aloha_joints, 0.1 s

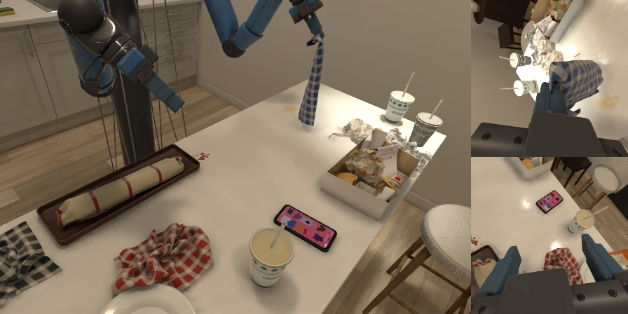R joints 26 24 118 43 -108 -69, 581 -299 1238, 61 42 -67, 78 -46 42, 94. L joints 12 24 132 -1 -113 -79, 565 322 1265, 66 15 -73, -66 -34 -67, 4. Torso joints 809. Base. Camera 1043 -650 1560, -49 61 -63, 73 67 9
[0.212, 0.414, 2.300, -0.009, -1.968, -1.378, 0.04, 0.454, 0.423, 2.066, 0.747, -1.887, -1.196, 1.00, 0.809, 0.000, 0.000, 0.000]

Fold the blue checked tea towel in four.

[0.212, 0.414, 2.300, -0.009, -1.967, -1.379, 0.02, 0.454, 0.423, 2.067, 0.747, -1.887, -1.196, 1.00, 0.809, 0.000, 0.000, 0.000]
